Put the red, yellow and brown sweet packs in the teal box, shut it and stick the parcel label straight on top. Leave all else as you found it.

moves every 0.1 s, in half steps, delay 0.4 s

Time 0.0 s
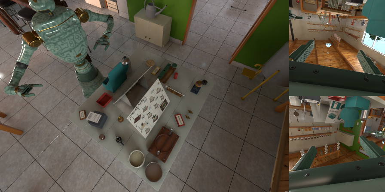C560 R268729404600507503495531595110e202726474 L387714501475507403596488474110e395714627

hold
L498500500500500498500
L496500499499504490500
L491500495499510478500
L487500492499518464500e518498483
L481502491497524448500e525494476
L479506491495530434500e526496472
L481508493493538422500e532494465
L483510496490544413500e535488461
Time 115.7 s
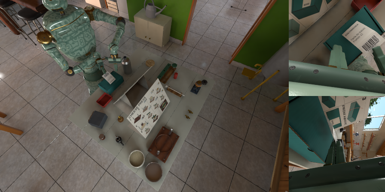C560 R396750461546526415522404483000e316737460 L423749465497591458400500506000e438684559

R500500500
hold
R500500500
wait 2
R504510499 L490506483
R508520501 L477514463
R508528503500502500500 L460522441
R506532501 L452528430e460514427
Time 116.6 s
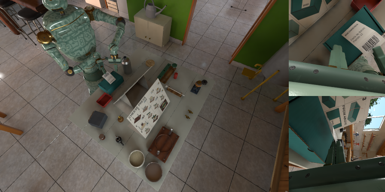C560 R396750460547526415522404483000e316737459 L423749465497591458400500507000e438685559

R502534502 L457536439
R500532500 L470542458500500500500
R498526502 L485542478
R498518502 L495540493
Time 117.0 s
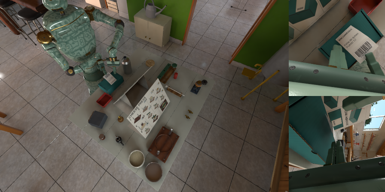C560 R398754460546526415521404483000e317737461 L418752458497591458400500507000e434687551

L498534500
R500502500 L500528502
R500500500 L500520500
L498514500
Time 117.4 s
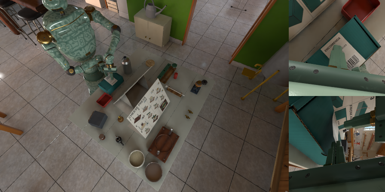C560 R398760461546526415521404483000e317737462 L412760448497591458400500507000e426692541

L500506500
hold
hold
R500498500500500500514
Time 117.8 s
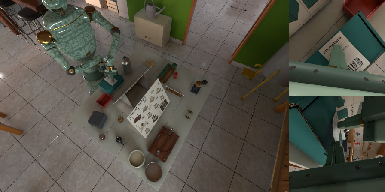C560 R398762461546526415521404482000e317737462 L411767448497591458400500507000e425696540

R498496502
R498494502 L500504500
R497492505
R489490512
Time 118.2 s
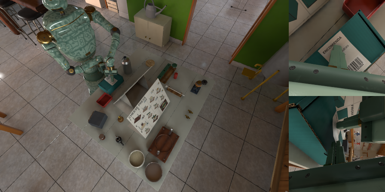C560 R398762461546526415521404482000e317737462 L411767448497591458400500507000e425696540

R480484515500500500526e490506499
R467470492 L500506500
R457460465500498500500
R453462448502490502500
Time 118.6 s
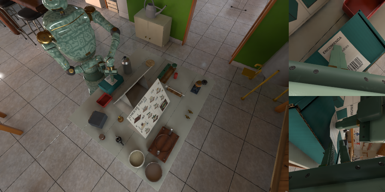C560 R398761461546526415521404482014e317738462 L411767448497591458400500507000e425696540

R456468443505482505500
R462478445509476507500e444436401 L498498502
R466486446511470509500 L495490505
R469490448514466510500 L482482515
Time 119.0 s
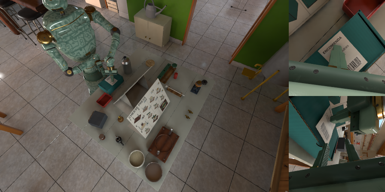C560 R391755460547526415522404482040e311738458 L411767448497591458400500507000e425697540

R467490450514466510500 L471484524
R465490450514466510500 L469498524
R465490450514466510500 L474512520
R465488450515466510500 L485518512
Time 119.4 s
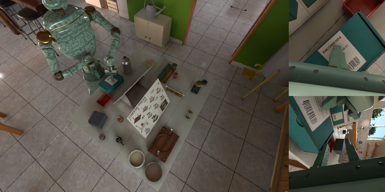C560 R383750448559533427529406481040e299726438 L411767449497591458400500507000e425696541

R465488450515466510500 L493518507
R463490453514464510500 L496510503
R463490453514466510500
R470490460511472507500 L496498503
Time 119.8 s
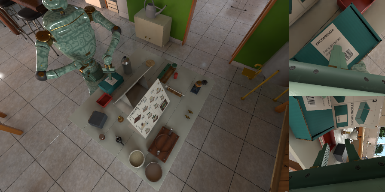C560 R376748439571543444540410481040e281704424 L406765453497591458400500507000e427695543

R480490470509480505500 L491488507
R490494485505488503500 L480482515e508482503
L471484524
L469498526
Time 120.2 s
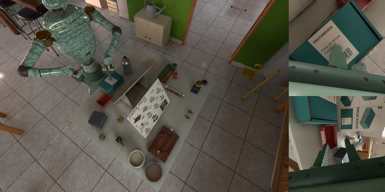C560 R368746428578555471553416484040e262687422 L405767454497590457400500507000e427696544

L475512522
L484520514
L493518507
L496510503
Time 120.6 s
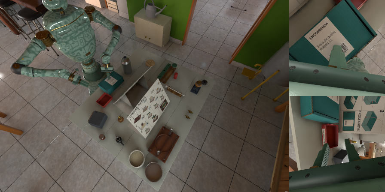C560 R365745424579558481556418487040e256683424 L401765457497591458400500507000e429694545

L498504500
L498494500
L496480503
L496456503
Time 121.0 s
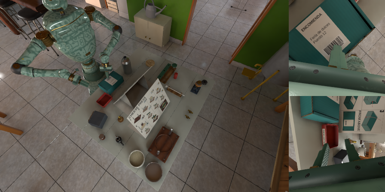C560 R365745424579558481556418487040e256683424 L397768460497590458400500507000e429695546

L496438503500500500540
L493426505
L489416510
L485410512
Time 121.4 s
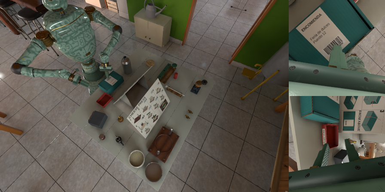C560 R365745424579558481556418487040e256683424 L397766460497591458400500507000e429695546

L484412512
L485426510
L489446508e502458502
L495470505e500474500
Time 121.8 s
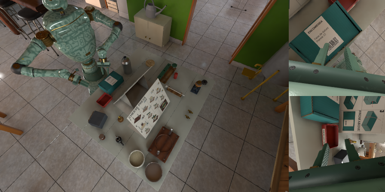C560 R365745424579558481556418487040e256683424 L396751461497590457400500507040e432685547

Le500490500
hold
hold
hold
